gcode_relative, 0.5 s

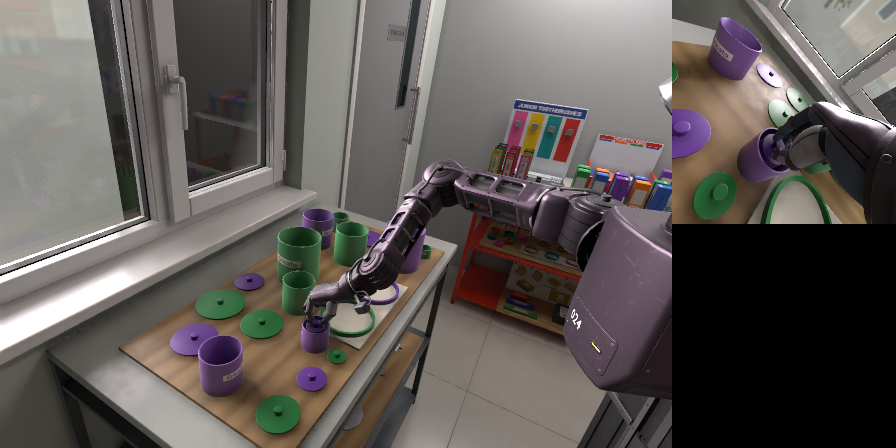R 539 -215 77, 12 -3 -99, 98 -17 12, 7, tips 14 32 104, 21 51 106, 5 52 106, -9 36 47, -18 35 43. Base. Camera 474 487 667, 6 -90 -43, -99 -11 9

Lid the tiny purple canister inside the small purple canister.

G91 G1 X-0.5 Y-0.2 Z-11.2 A0.0 B0.0 C0.0 S6.3
M100 (thumb) -0.6 -12.4 4.0
M100 (index) 1.4 6.7 1.5
M100 (middle) -0.1 8.2 3.2
